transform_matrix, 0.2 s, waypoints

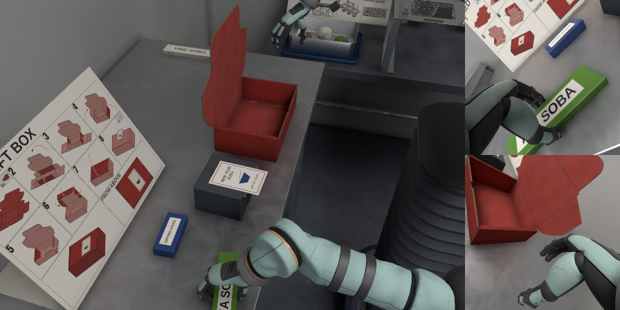R 552 -288 943, 0 0 -100, 84 55 0, 65, tips 13 0 104, 18 78 105, 3 78 105. L 514 476 814, 1 0 -100, -98 -20 -1, 40, tips 13 -13 104, 17 -65 105, 3 -65 105. Base. Camera 366 887 1556, 22 -71 -67, -96 -29 -1
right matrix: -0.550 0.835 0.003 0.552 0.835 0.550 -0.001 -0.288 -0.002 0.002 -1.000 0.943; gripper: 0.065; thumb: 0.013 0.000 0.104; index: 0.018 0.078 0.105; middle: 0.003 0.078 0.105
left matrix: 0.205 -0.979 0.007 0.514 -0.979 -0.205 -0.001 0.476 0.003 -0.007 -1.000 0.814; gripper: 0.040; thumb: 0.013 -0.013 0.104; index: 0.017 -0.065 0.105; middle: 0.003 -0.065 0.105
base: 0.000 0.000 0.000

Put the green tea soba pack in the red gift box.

right matrix: -0.550 0.835 0.002 0.552 0.835 0.549 0.006 -0.288 0.004 0.005 -1.000 0.943; thumb: 0.013 0.000 0.105; index: 0.018 0.077 0.105
left matrix: 0.204 -0.979 -0.002 0.514 -0.979 -0.204 0.005 0.476 -0.005 0.001 -1.000 0.844; gripper: 0.025; thumb: 0.014 -0.032 0.101; index: 0.017 -0.052 0.103; middle: 0.003 -0.057 0.104
